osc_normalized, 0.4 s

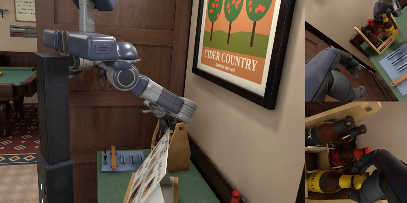R 517 -5 227, 21 -35 -91, 87 49 2, 32, tips 14 24 124, 24 70 125, 6 70 125, -10 40 66, -22 40 59. L 303 363 443, 0 -1 -100, -87 50 0, 31, tips 15 -24 125, 24 -70 125, 7 -70 125, -10 -40 66, -22 -39 59. Base. Camera -406 -1053 788, 58 77 -27, 81 -59 6

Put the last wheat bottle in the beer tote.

[-0.003, -0.001, 0.006, 0.000, 0.000, 0.000, 0.34, 0.000, 0.000, 0.000, 0.000, 0.000, 0.000, 0.000, 0.000, 0.000, 0.000, 0.000, 0.000, 0.005, -0.007, 0.004, 0.000, 0.000, 0.000, 0.000, 0.000, 0.000, 0.35, 0.000, 0.000, 0.000, 0.000, 0.000, 0.000, 0.000, 0.000, 0.000, 0.000, 0.000, 0.000, 0.000, 0.000, 0.000, 0.000, 0.000, 0.000]
